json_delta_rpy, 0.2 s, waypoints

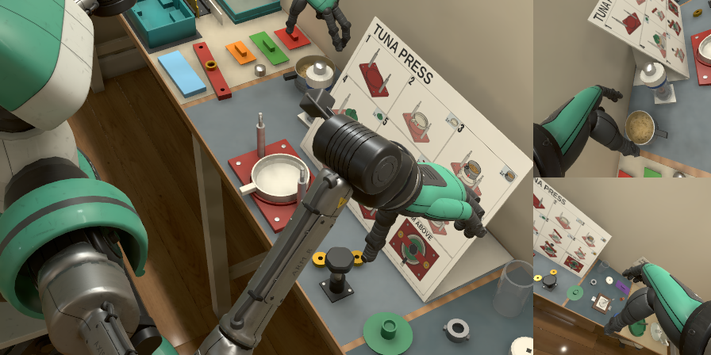R 401 -440 383, 0 0 -100, 100 0 0, 96, tips 15 -12 123, 21 106 124, 4 106 125, -13 107 122, -28 104 102. L 667 224 132, 1 -1 -100, -57 82 -1, 96, tips 15 11 123, 24 -105 125, 6 -106 125, -10 -40 66, -21 -39 59. Base. Camera 21 -823 1041, 30 60 -74, 89 -46 -1

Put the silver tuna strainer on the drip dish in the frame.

{"right": {"position": {"x": 0.2, "y": -0.2, "z": 0.1}}, "left": {"position": {"x": 3.4, "y": 3.1, "z": -40.9}, "rotation": {"roll": 0.2, "pitch": -0.1, "yaw": -0.4}, "index": {"index_x": 0.1, "index_y": -0.6, "index_z": -0.2}, "middle": {"middle_x": 0.0, "middle_y": -0.1, "middle_z": -0.1}, "ring": {"ring_x": -0.1, "ring_y": -0.2, "ring_z": -0.1}, "little": {"little_x": 0.3, "little_y": 0.0, "little_z": 0.0}}}
